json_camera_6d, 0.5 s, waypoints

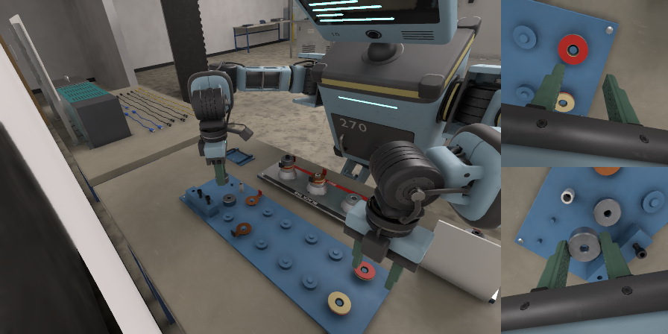R -81 26 697, 7 84 54, 4 54 -84, 38. L 218 184 441, 8 84 54, 68 35 -65, 48. Base. Camera 1347, -7 -84 -54
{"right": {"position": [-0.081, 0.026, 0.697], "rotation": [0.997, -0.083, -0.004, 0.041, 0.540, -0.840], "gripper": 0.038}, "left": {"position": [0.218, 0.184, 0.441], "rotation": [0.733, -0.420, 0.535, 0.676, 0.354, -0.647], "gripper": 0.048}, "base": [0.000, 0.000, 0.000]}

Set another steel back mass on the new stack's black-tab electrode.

{"right": {"position": [0.106, -0.003, 0.659], "rotation": [0.836, -0.351, 0.423, 0.544, 0.429, -0.721], "gripper": 0.029}, "left": {"position": [0.218, 0.183, 0.440], "rotation": [0.733, -0.420, 0.536, 0.676, 0.356, -0.645], "gripper": 0.048}, "base": [0.000, 0.000, 0.000]}
